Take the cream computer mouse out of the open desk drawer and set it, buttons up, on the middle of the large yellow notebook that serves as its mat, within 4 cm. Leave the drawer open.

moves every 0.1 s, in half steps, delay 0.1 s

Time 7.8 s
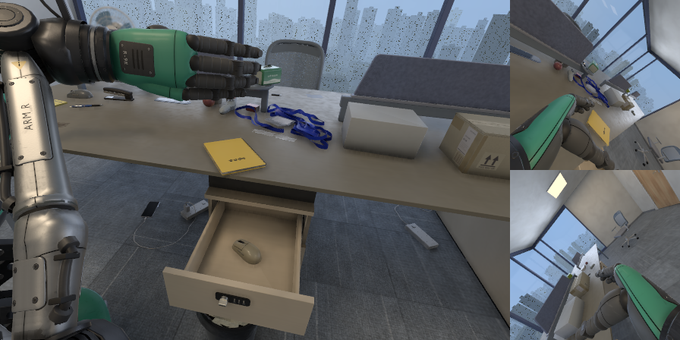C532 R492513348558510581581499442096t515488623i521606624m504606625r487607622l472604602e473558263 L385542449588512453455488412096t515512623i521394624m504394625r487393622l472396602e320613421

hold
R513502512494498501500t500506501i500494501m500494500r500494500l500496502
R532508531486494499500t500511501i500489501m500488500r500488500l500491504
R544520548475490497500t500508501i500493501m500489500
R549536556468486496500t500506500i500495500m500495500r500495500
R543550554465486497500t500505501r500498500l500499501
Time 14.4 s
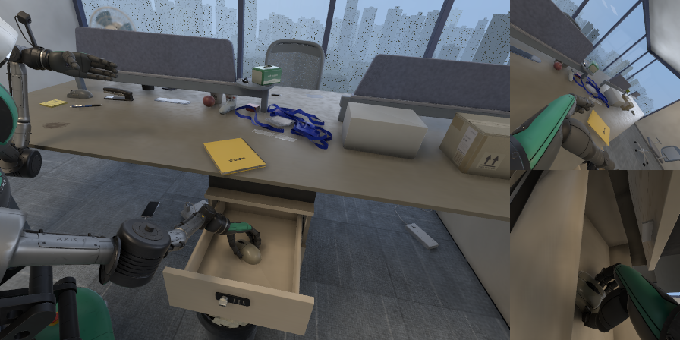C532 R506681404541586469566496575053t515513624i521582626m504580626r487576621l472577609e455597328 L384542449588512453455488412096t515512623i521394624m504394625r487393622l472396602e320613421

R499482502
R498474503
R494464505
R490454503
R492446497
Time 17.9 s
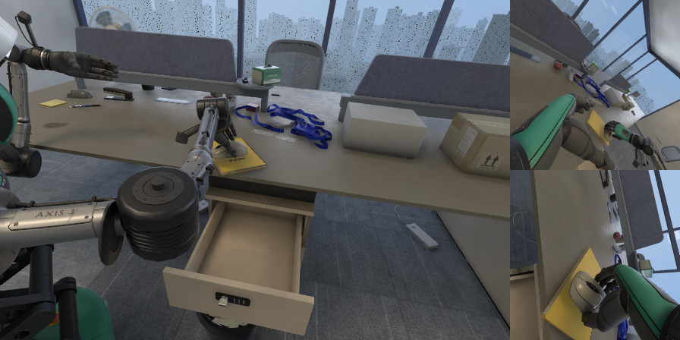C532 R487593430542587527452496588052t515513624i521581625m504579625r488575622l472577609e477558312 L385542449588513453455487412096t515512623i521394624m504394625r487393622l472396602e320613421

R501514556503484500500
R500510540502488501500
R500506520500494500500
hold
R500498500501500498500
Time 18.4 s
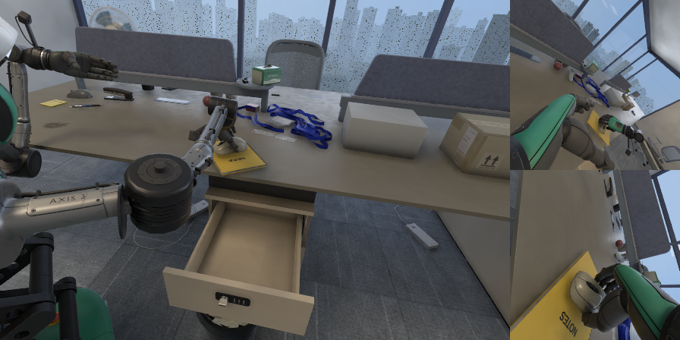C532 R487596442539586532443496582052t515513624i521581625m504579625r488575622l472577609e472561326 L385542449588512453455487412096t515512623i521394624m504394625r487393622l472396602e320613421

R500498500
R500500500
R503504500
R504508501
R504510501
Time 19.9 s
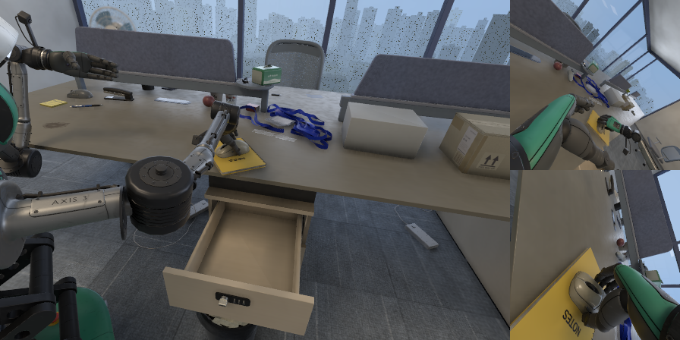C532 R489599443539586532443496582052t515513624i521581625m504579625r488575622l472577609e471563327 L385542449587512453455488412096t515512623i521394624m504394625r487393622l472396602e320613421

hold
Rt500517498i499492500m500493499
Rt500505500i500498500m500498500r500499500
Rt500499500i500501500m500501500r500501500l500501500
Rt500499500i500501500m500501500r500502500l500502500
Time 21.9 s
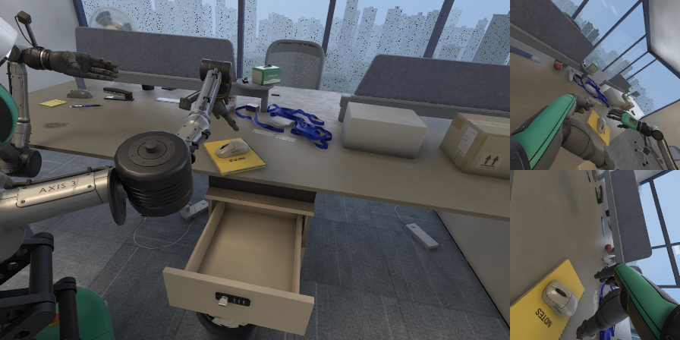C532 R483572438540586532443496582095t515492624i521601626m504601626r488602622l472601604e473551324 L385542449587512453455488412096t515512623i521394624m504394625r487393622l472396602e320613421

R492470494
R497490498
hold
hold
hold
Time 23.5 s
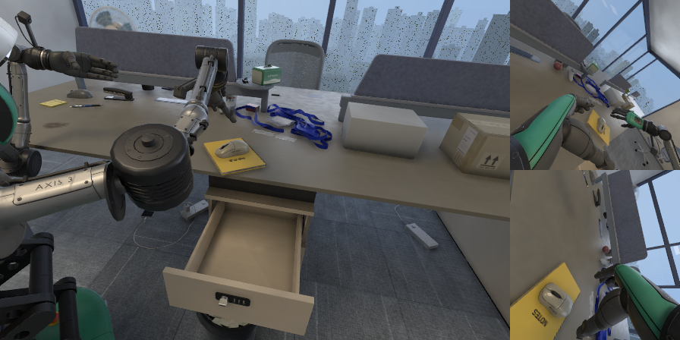C532 R482567437539586532443496582095t515492624i521601626m504601626r488602622l472601604e473548324 L385542449587512453455487412096t515512623i521394624m504394625r487393622l472396602e320613421

done
